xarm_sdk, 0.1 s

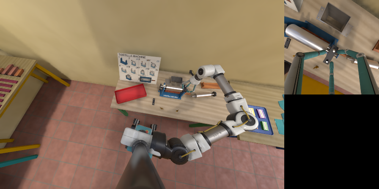R 582 -292 167, 0 4 -100, 11 -99 -4, 46, tips 0 -30 200, 26 14 200, -25 15 200. Base. Camera 84 6 1017, 34 11 -93, 28 -96 -1
arm.set_servo_cartesian([582.0, -291.9, 167.0, -177.9, 0.0, 6.6])
arm.set_gripper_position(224)
arm.move_thumb(0.0, -29.8, 199.5)
arm.move_index(25.5, 14.4, 200.0)
arm.move_middle(-25.3, 14.5, 199.6)
base.move(0.0, 0.0, 0.0)

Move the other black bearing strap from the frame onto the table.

arm.set_servo_cartesian([581.9, -292.3, 166.6, -177.9, -0.1, 6.6])
arm.set_gripper_position(204)
arm.move_thumb(0.0, -26.8, 199.5)
arm.move_index(21.5, 12.4, 200.0)
arm.move_middle(-22.3, 13.6, 199.6)
base.move(0.0, -0.2, 0.0)
